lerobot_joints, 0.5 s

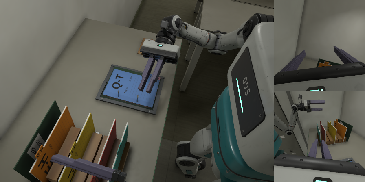R joints 2 41 1 130 -82 69 -28, 373 -96 177, 23 91 -34, 92 -32 -23, 16. L joints 4 23 12 142 -152 58 33, 523 277 297, 99 -16 -4, -12 -89 44, 128. Torso joints 378. Base. Camera 379 325 735, 3 -59 -81, -99 -14 6
{"right_j1.pos": 1.8, "right_j2.pos": 40.7, "right_j3.pos": 1.3, "right_j4.pos": 130.5, "right_j5.pos": -82.4, "right_j6.pos": 68.6, "right_j7.pos": -27.8, "right_grip.pos": 13, "left_j1.pos": 4.4, "left_j2.pos": 23.0, "left_j3.pos": 12.4, "left_j4.pos": 142.2, "left_j5.pos": -152.3, "left_j6.pos": 58.4, "left_j7.pos": 32.9, "left_grip.pos": 100, "t1.pos": 378.0, "forward.pos": 0.0, "left.pos": 0.0, "turn_left.pos": 0.0}

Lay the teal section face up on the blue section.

{"right_j1.pos": 29.5, "right_j2.pos": 31.4, "right_j3.pos": -26.2, "right_j4.pos": 121.0, "right_j5.pos": -98.0, "right_j6.pos": 75.1, "right_j7.pos": -29.2, "right_grip.pos": 13, "left_j1.pos": 4.3, "left_j2.pos": 23.1, "left_j3.pos": 12.4, "left_j4.pos": 142.2, "left_j5.pos": -152.1, "left_j6.pos": 58.3, "left_j7.pos": 32.9, "left_grip.pos": 100, "t1.pos": 378.1, "forward.pos": -0.1, "left.pos": 0.0, "turn_left.pos": 0.0}
